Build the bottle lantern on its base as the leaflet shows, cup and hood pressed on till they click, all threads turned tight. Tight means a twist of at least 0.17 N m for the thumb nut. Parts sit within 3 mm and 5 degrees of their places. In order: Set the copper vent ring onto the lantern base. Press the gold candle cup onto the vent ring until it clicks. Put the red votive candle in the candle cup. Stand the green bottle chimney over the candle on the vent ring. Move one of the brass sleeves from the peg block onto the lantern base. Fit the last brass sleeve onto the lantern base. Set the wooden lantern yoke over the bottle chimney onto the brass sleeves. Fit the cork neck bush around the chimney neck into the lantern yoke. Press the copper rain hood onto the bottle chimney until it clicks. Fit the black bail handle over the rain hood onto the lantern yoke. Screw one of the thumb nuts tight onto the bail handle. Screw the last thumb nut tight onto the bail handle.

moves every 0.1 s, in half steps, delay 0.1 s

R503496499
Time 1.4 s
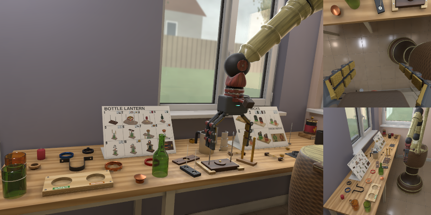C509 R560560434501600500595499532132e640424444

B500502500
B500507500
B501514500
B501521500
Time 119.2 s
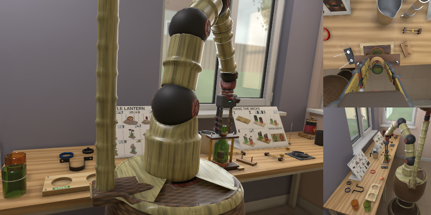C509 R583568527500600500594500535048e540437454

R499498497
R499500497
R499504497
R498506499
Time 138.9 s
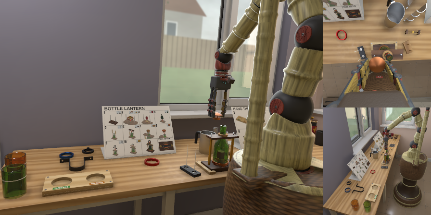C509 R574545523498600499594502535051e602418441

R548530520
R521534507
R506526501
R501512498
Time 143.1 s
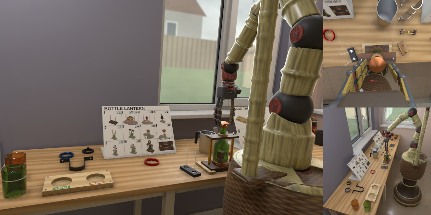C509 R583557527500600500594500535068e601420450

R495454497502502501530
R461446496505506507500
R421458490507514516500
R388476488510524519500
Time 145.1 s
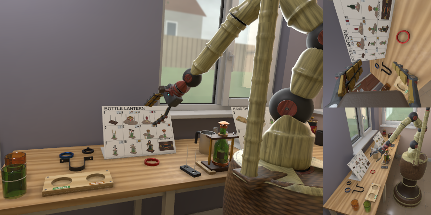C509 R489551518439565545528571435098e589429442

R409498486481540558500
R412498490482546552500
R414500493480552544500
R416504494479554534500
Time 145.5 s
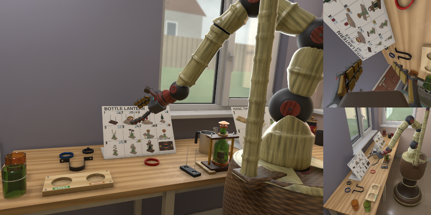C509 R469551516433547557480562424098e575436446

R419504494477556524500
R423506491473554515500
R422506488469552510500
R422506488465548506500
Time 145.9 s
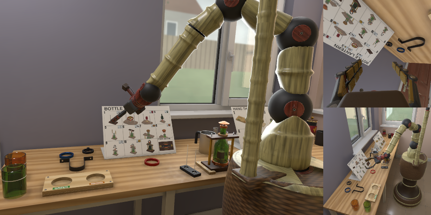C509 R451553514450550571442542430098e556441444

R423506487461544504500
R418508486460542503500
R410512484455540502500
R399524480454538504500
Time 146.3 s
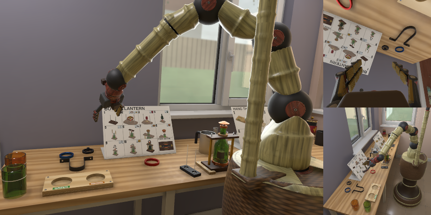C509 R433554512471568567421522443098e538444445

R393540479457534508500
R401566481464530507500
R418588486475524509500
R441608490484516507500
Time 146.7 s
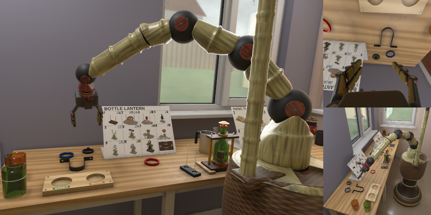C509 R410565509483584551408505460098e518460450

R467616493493508505500
R488612498497502505500
R501600498500500504500
R506578501
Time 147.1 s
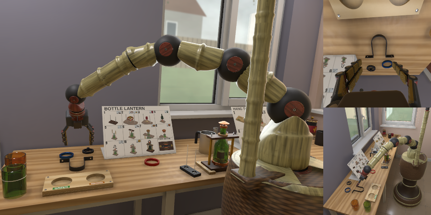C509 R403588508484587547406501465098e507480452

R507552499
R504528500
hold
R504498500
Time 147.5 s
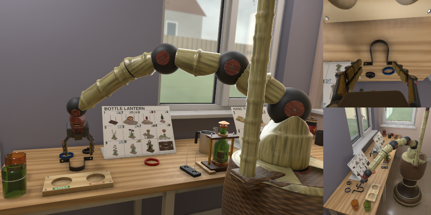C509 R403599508483587547406500465098e505488453

R505496498
hold
hold
hold
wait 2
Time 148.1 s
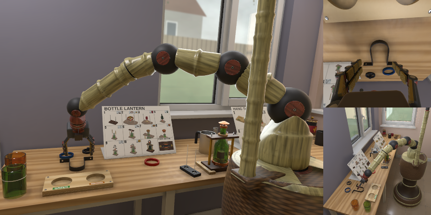C509 R403599508483587547406500465098e505487453

R497496501
R489500503
R486508504
R489512503
R495510502
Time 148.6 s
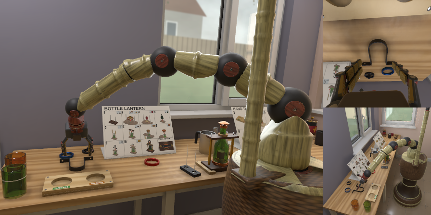C509 R401600509483587547406500465098e503492453

R500504500
hold
hold
hold
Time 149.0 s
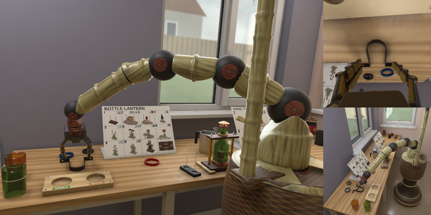C509 R400602509483587547406500465098e503493454

hold
R504508497500498500500
R504520497
R505532498
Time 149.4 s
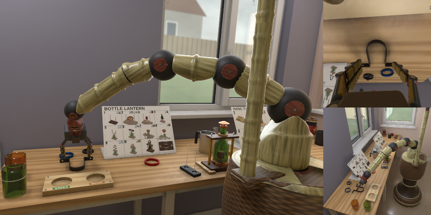C509 R400603509483587547406500465098e503493454

R503534499
R504528500
R505518498
R503502499
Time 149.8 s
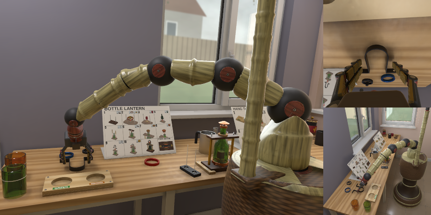C509 R400611509483587547406501465098e502499454

hold
R503496499500500500463
hold
R504496497
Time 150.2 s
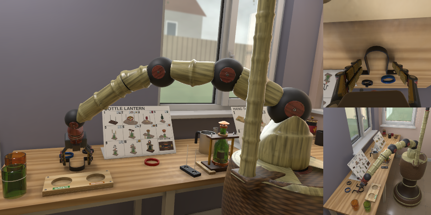C509 R400611509483587547407500464098e502499454

hold
hold
R503494499
hold
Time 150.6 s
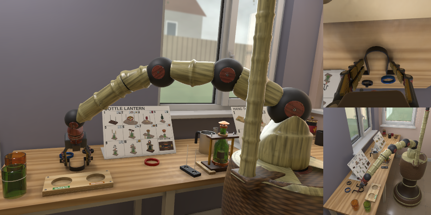C509 R400612509483587547407501464082e502499454

hold
hold
hold
hold
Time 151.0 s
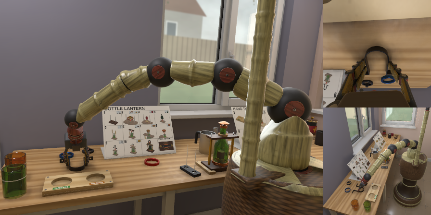C509 R400611509483587547407501464072e502499454

hold
R503478499
R503458499
R501426498
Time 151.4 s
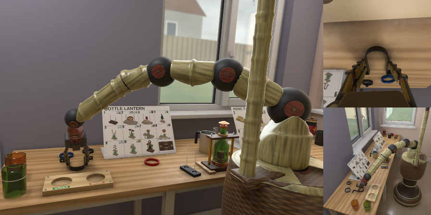C509 R400610509483587547407501464071e502499454

R504402497
R504384497
R503376499
R501374498
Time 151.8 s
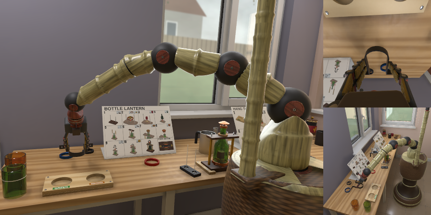C509 R401590509482587547407500464071e505486453

R501374498
R501380498
R501388498
R503414499
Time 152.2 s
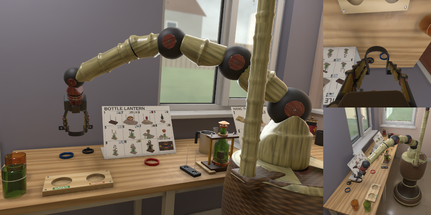C509 R400566509482587547407500464071e510474452

R503442499
R503472499
hold
hold
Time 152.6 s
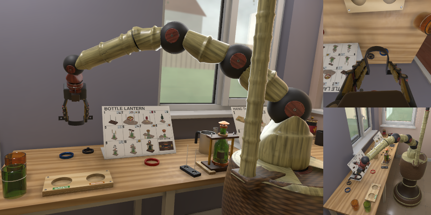C509 R400556509483587547407501465071e511469452

hold
hold
hold
R505494498
hold
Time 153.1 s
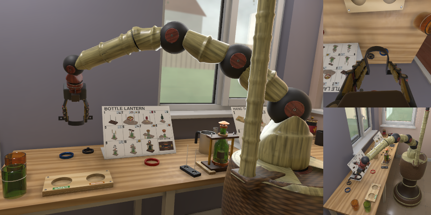C509 R400556509483587547407501464071e511469451

hold
hold
B500499500
B500495500
B501487500
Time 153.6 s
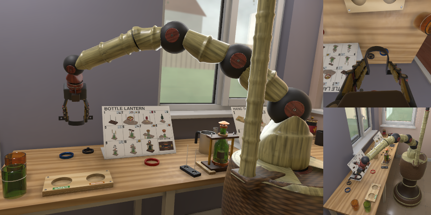C509 R400556509483587547407501464071e512469452

B501478500
R509490500499500502500 B502468500
B502459500
R505494498 B503451501
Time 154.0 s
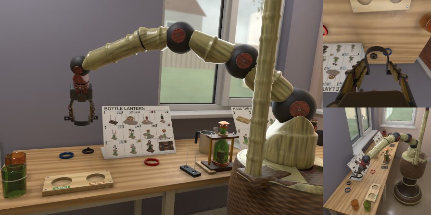C509 R408557512483587547406501465071e520468455

B503445501
B503439501
B503434500
B504430500
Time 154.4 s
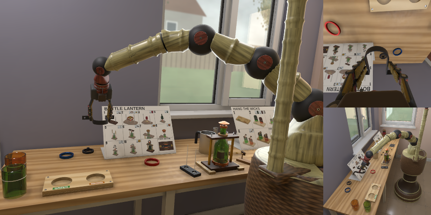C509 R432557521483587547407500464071e547468465

B504427500
B504426501
B504427501
B504429500
